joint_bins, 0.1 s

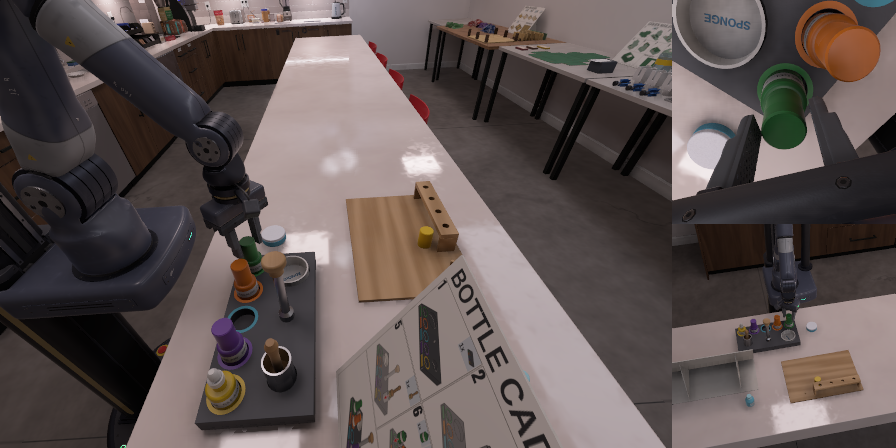R joints 7 20 118 0 42 31, 355 -35 98, -1 0 -100, -62 -79 1, 42. Torso joints 565. Base. Camera 527 -490 508, 2 77 -63, 100 -6 -4

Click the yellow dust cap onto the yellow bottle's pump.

127 125 121 128 137 128 115 128 128 128 128
